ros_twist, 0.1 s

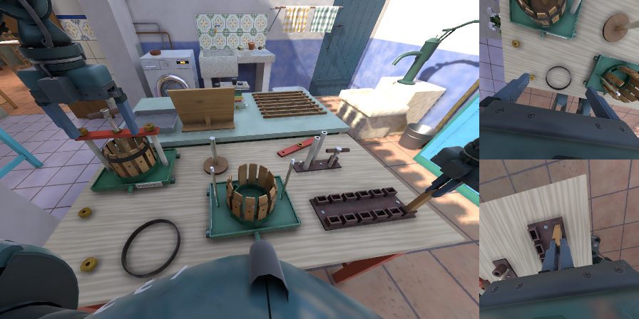R 449 -509 132, -1 -1 -100, -97 -26 1, 6. L 369 337 319, -2 1 -100, 26 -96 -2, 110. Base. Head 7 43. Camera 112 10 508, 73 9 -68, 12 -99 0

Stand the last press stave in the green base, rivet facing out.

right_twist: {linear: {x: 0.024, y: 0.101, z: 0.115}, angular: {x: 0.01, y: -0.02, z: 0.09}}
right_gripper: {position: 0.000}
left_twist: {linear: {x: 0.000, y: 0.000, z: 0.000}, angular: {x: 0.00, y: 0.00, z: 0.00}}
left_gripper: {position: 0.110}
cmd_vel: {linear: {x: 0.000, y: 0.000}, angular: {z: 0.00}}
head: {pan: 0.00, tilt: 0.00}
